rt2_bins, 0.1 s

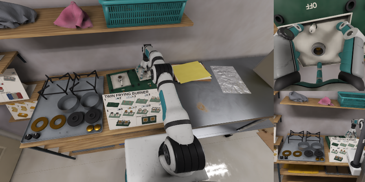R 805 -15 105, 0 0 -100, 81 58 0, 135, tips 0 -76 146, 76 -25 146, 45 62 147, -44 61 147, -70 -26 147. Base. Camera 18 177 896, 59 -8 -81, -14 -99 0

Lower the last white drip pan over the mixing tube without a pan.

0 128 128 126 128 128 128 0 128 128 128 128 128 128 128 128 128 128 128 128 128 129 128 128 128 128
